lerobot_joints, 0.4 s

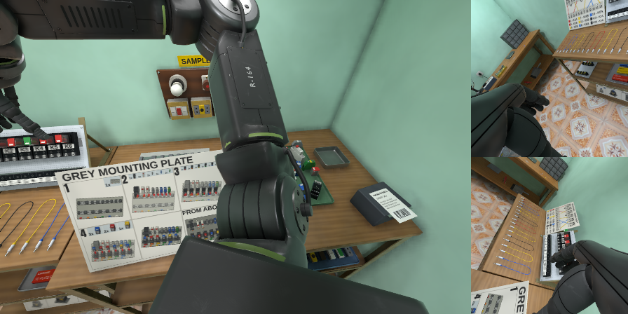R joints 150 53 -125 109 98 -70 50, 503 -237 1219, 0 0 -100, 100 0 0, 81, tips 13 -10 103, 18 89 104, 3 90 105, -11 90 102, -24 88 86. L joints 141 61 -122 114 88 -69 52, 507 258 1162, 0 0 -100, -100 0 0, 81, tips 13 10 103, 18 -89 104, 3 -90 105, -11 -90 102, -24 -88 86. Torso joints 726. Base. Head -75 43. Camera 75 -80 1402, 19 -71 -68, -97 -26 0
{"right_j1.pos": 149.7, "right_j2.pos": 53.1, "right_j3.pos": -125.4, "right_j4.pos": 108.6, "right_j5.pos": 97.9, "right_j6.pos": -70.0, "right_j7.pos": 49.9, "right_grip.pos": 100, "right_thumb_x.pos": 12.5, "right_thumb_y.pos": -10.4, "right_thumb_z.pos": 103.3, "right_index_x.pos": 17.7, "right_index_y.pos": 89.0, "right_index_z.pos": 104.3, "right_middle_x.pos": 3.3, "right_middle_y.pos": 89.6, "right_middle_z.pos": 105.3, "right_ring_x.pos": -10.5, "right_ring_y.pos": 89.9, "right_ring_z.pos": 102.2, "right_little_x.pos": -23.6, "right_little_y.pos": 87.8, "right_little_z.pos": 85.8, "left_j1.pos": 140.8, "left_j2.pos": 60.5, "left_j3.pos": -122.4, "left_j4.pos": 113.9, "left_j5.pos": 88.0, "left_j6.pos": -68.7, "left_j7.pos": 51.8, "left_grip.pos": 100, "left_thumb_x.pos": 12.6, "left_thumb_y.pos": 10.4, "left_thumb_z.pos": 103.3, "left_index_x.pos": 17.7, "left_index_y.pos": -89.0, "left_index_z.pos": 104.3, "left_middle_x.pos": 3.4, "left_middle_y.pos": -89.5, "left_middle_z.pos": 105.2, "left_ring_x.pos": -10.5, "left_ring_y.pos": -90.1, "left_ring_z.pos": 102.1, "left_little_x.pos": -23.7, "left_little_y.pos": -87.9, "left_little_z.pos": 85.7, "t1.pos": 726.4, "forward.pos": 0.0, "left.pos": 0.0, "turn_left.pos": 0.0, "pan.pos": -75.0, "tilt.pos": 43.0}

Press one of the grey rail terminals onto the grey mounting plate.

{"right_j1.pos": 149.7, "right_j2.pos": 53.1, "right_j3.pos": -125.4, "right_j4.pos": 108.6, "right_j5.pos": 97.9, "right_j6.pos": -70.0, "right_j7.pos": 49.9, "right_grip.pos": 79, "right_thumb_x.pos": 12.5, "right_thumb_y.pos": -10.3, "right_thumb_z.pos": 103.3, "right_index_x.pos": 13.2, "right_index_y.pos": 89.0, "right_index_z.pos": 104.2, "right_middle_x.pos": 4.3, "right_middle_y.pos": 40.3, "right_middle_z.pos": 78.2, "right_ring_x.pos": -9.5, "right_ring_y.pos": 40.8, "right_ring_z.pos": 81.9, "right_little_x.pos": -19.6, "right_little_y.pos": 48.2, "right_little_z.pos": 84.6, "left_j1.pos": 140.8, "left_j2.pos": 60.5, "left_j3.pos": -122.4, "left_j4.pos": 113.9, "left_j5.pos": 88.0, "left_j6.pos": -68.7, "left_j7.pos": 51.8, "left_grip.pos": 100, "left_thumb_x.pos": 12.6, "left_thumb_y.pos": 10.4, "left_thumb_z.pos": 103.3, "left_index_x.pos": 17.7, "left_index_y.pos": -89.0, "left_index_z.pos": 104.3, "left_middle_x.pos": 3.4, "left_middle_y.pos": -89.5, "left_middle_z.pos": 105.2, "left_ring_x.pos": -10.5, "left_ring_y.pos": -90.1, "left_ring_z.pos": 102.1, "left_little_x.pos": -23.7, "left_little_y.pos": -87.9, "left_little_z.pos": 85.7, "t1.pos": 726.4, "forward.pos": -0.1, "left.pos": 0.0, "turn_left.pos": 0.0, "pan.pos": -75.0, "tilt.pos": 43.0}
